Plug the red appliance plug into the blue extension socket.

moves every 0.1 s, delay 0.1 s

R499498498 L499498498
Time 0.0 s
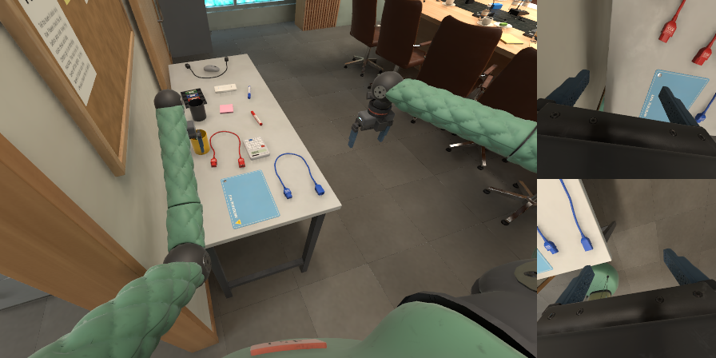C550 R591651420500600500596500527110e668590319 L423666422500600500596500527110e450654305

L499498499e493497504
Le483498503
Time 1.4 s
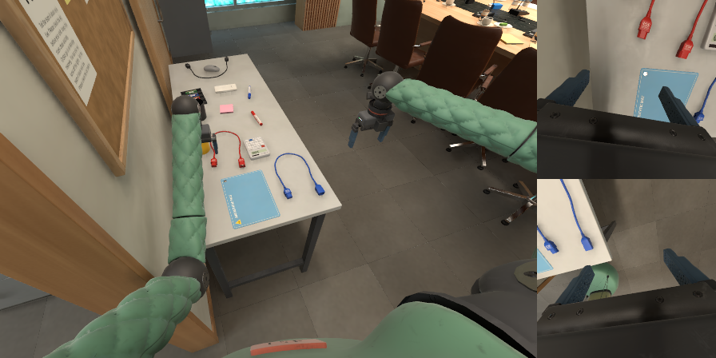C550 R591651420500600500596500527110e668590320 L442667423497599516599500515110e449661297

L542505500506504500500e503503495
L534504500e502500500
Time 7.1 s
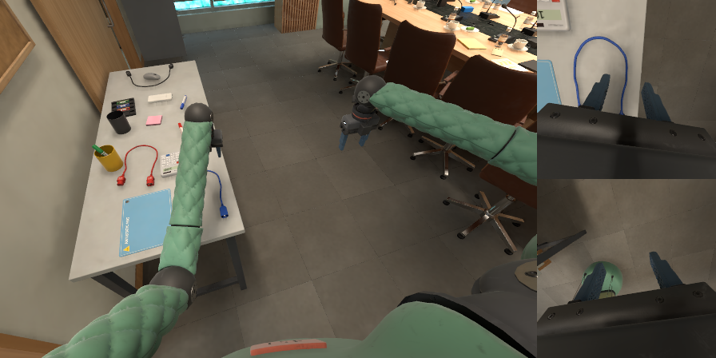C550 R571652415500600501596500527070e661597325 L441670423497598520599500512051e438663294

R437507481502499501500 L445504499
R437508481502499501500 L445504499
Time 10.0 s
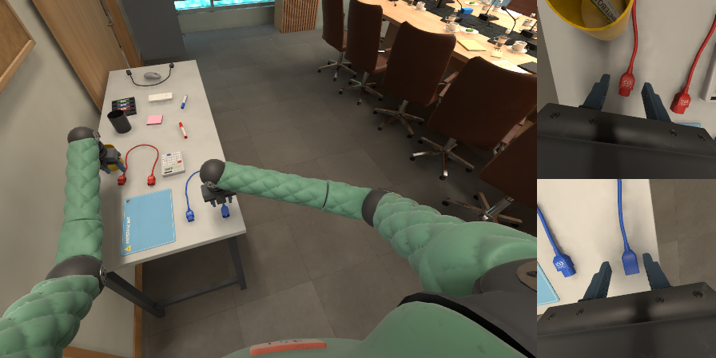C550 R459694384495598518596499530050e585645344 L343694424498598520599500513051e391649295

R502498499
hold
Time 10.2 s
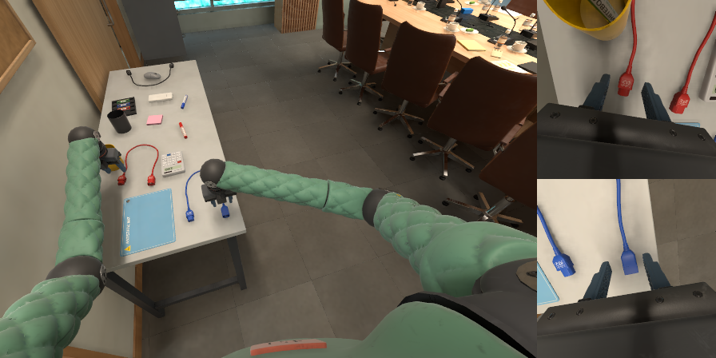C550 R459694384495598518596500530050e585645344 L343694424498598520599500513051e391649295

hold
R501505499 L502503499
R502511499500500501500 L503509499500501501500
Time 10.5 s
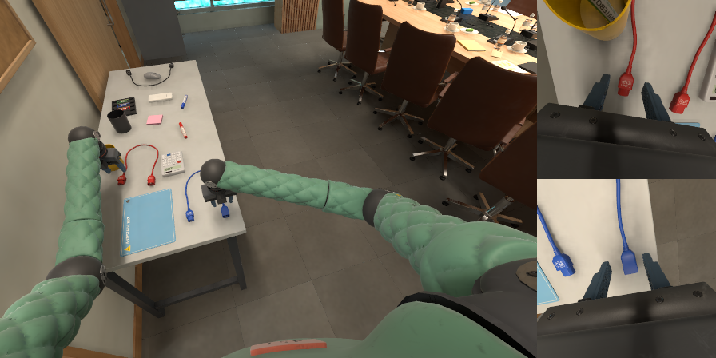C550 R459695384495598518596499530050e585646344 L343695424498598520599500513051e391649295

R502517499 L504516498
R502520500 L503519498
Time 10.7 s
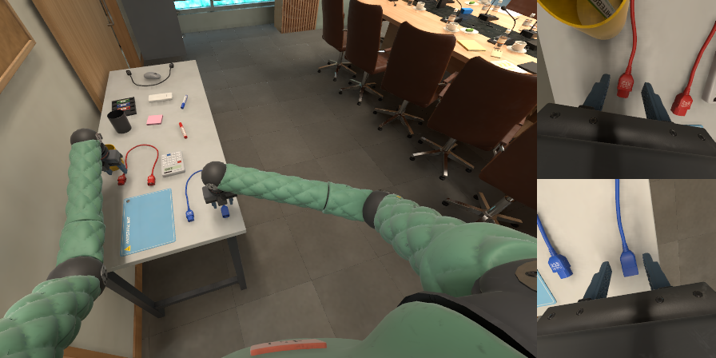C550 R460698384494598518596500530050e586647343 L343698424497598520599500512051e392650295

R501520499 L502519498
R501515499 L501514499
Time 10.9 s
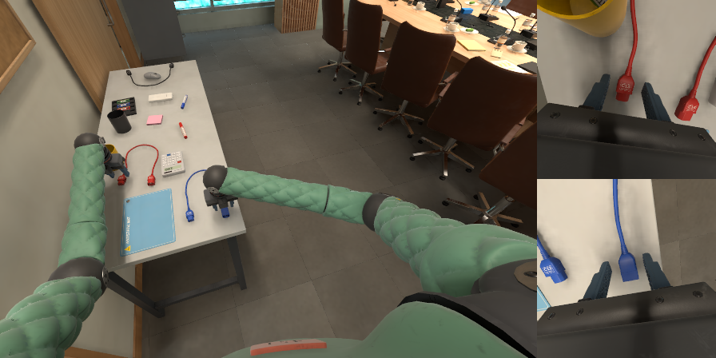C550 R460703384494598518596500530050e585648341 L343703424497598520599500512051e392650294

R501509499 L501510499
R501505499 L501506499
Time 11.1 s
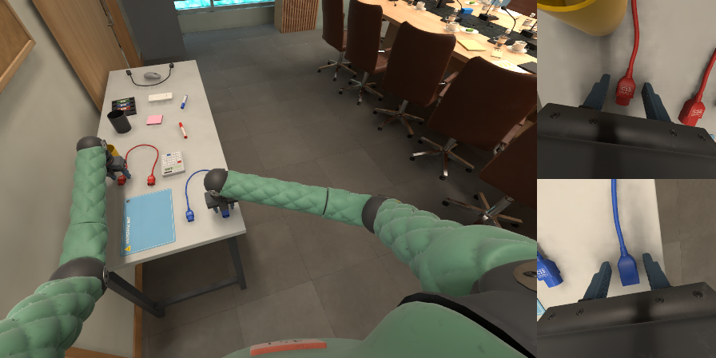C550 R460706384494598518596500530050e585649340 L343706424497598520599500512051e393650294

R501502499
hold
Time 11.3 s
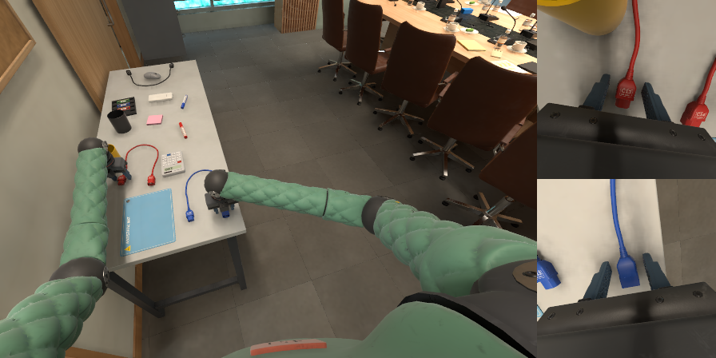C550 R460707384494598518596500530050e585649340 L343707424497598520599500512051e393650295

hold
hold
R501498500500500500460 L501498499501500500460
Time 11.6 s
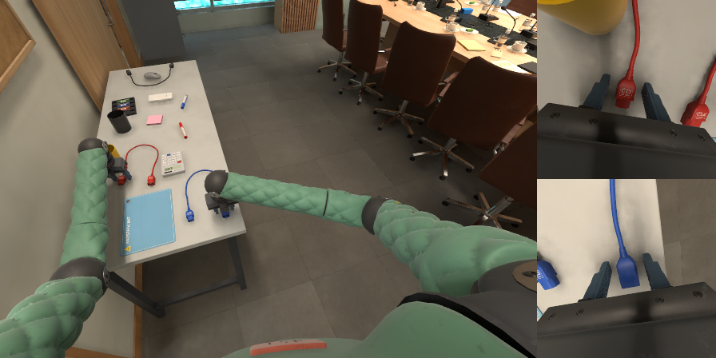C550 R460707384494598518596500530050e585649340 L343707424497598520599500512051e393650295

R501498500500500500460 L501498499501500500460
R500498499500500500460 L501498499500500500460
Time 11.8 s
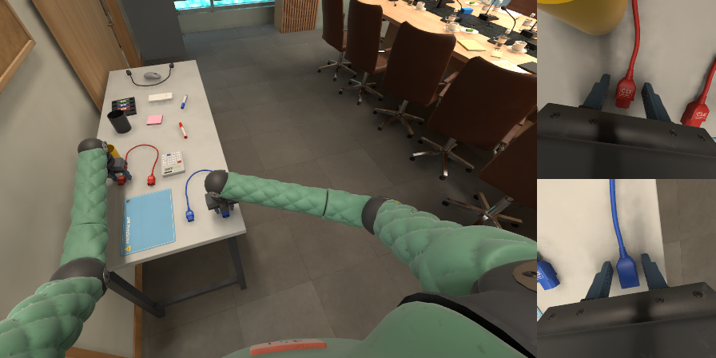C550 R460706384494598518596500530028e585649340 L343707424497598521599500512049e393651294

R501499499500500500472 L501497500500500500460
L501498499500500500472
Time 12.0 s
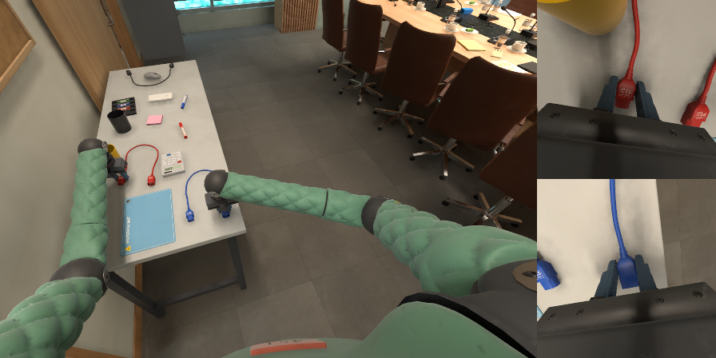C550 R460707384494598518596500530028e585649340 L343707424497598521599500512028e393650294

hold
hold
hold
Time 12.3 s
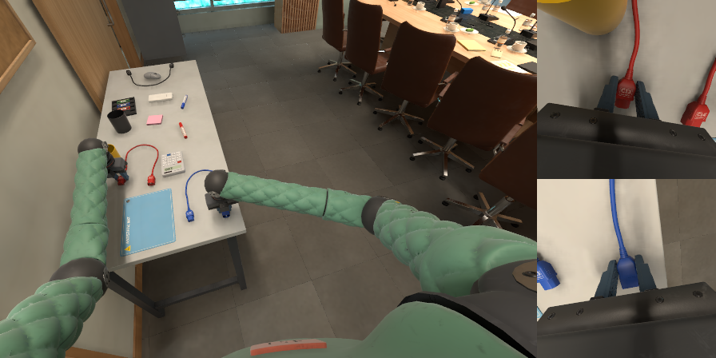C550 R460707384494598518596500530028e585649340 L343707424497598521599500512028e393650294

R501491499e497496506 L501492499
R501482499e498493508 L501485499
R501472500 L502472499
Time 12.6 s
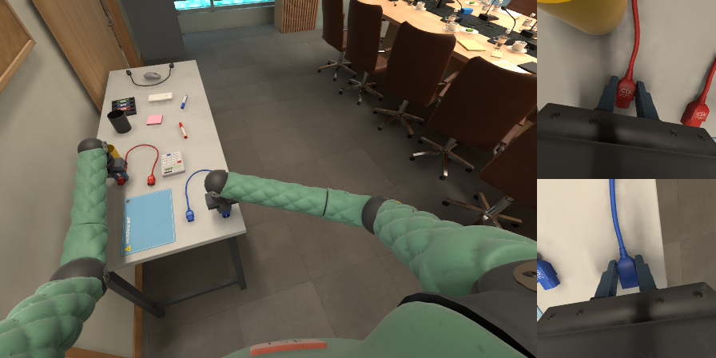C550 R460704384494598518595500530028e586648342 L343705424497598521599500512028e392650294

R501466500 L503460499500501500500
R501460499 L506451499500508500500
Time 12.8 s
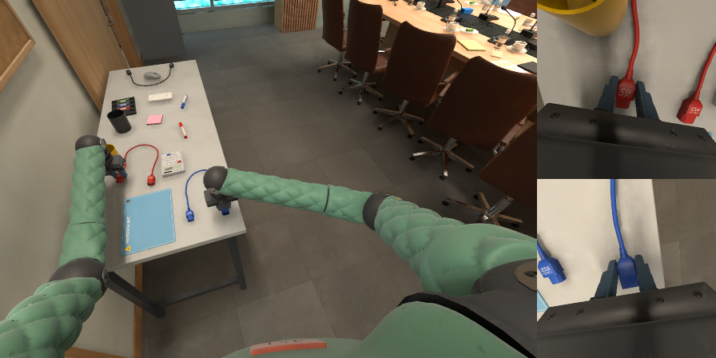C550 R460699384494598518595500530028e586646343 L344699424497598521599500512028e392650294

R501453499500499501500 L511445499500515500500
R500451500498498505500e503487512 L517444498500520500500
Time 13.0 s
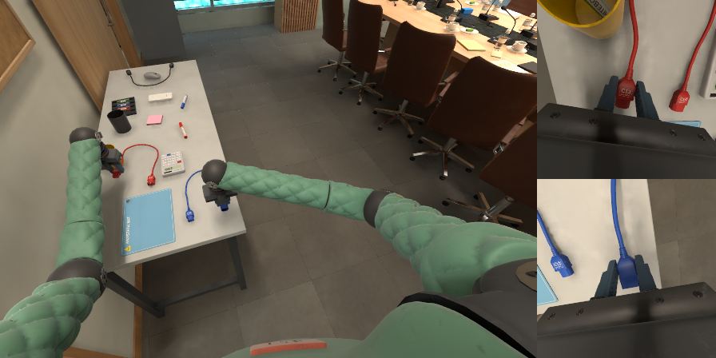C550 R460690384494598518595500530028e586644345 L345689424498598521600500505028e390649294

R498452501496497510500e508489508 L521445496500524501500
R497455505495497515500e513493503 L526449496501525505500
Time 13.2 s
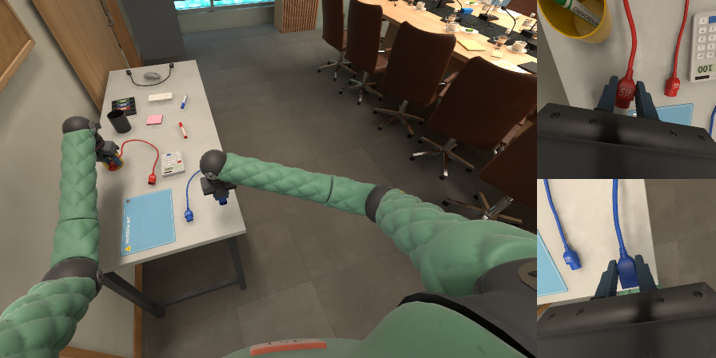C550 R460680384489598516595505532028e589641347 L349677424501598521599501490028e388648294

R496458507494496518500 L530454496502524508500
R495459510493496520500 L535458495503524509500
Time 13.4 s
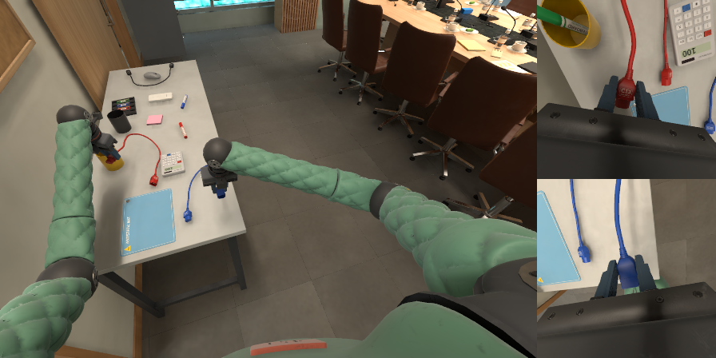C550 R459671386478597512593517533028e592641347 L354668423501598522596506472028e387648292

R494462512492496520500 L536463495504524509500
R492465515492497520500 L540468494505525509500
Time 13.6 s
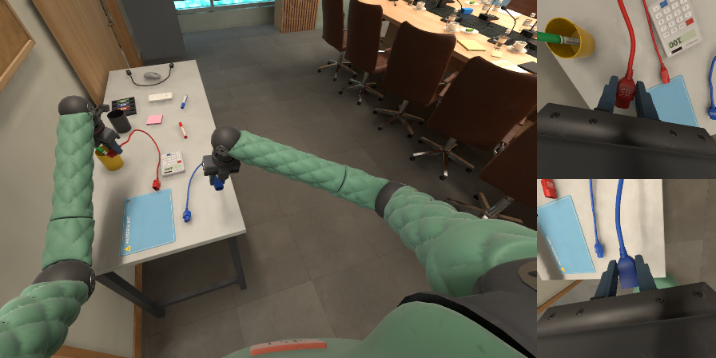C550 R457662388464593506588532535028e594640346 L361659422498597524589513456028e385649290

R490468516493497520500 L542472494506524508500
R489469518492496520500 L545478494506524507500e503505495
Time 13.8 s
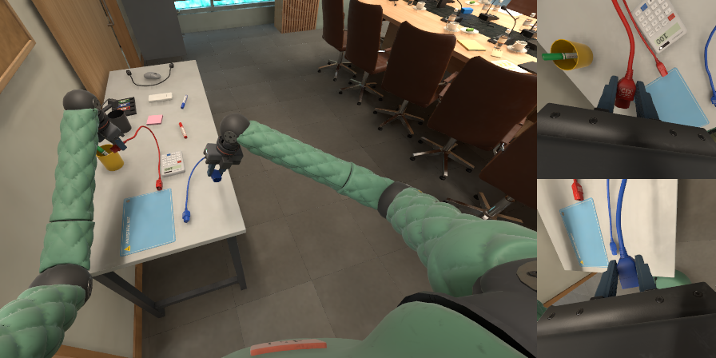C550 R455656391451587499582546534028e595641345 L370653421496596529578521442028e384650288

R489471520492496519500 L546483494507524506500
R489474521492497519500 L548490493508524506500
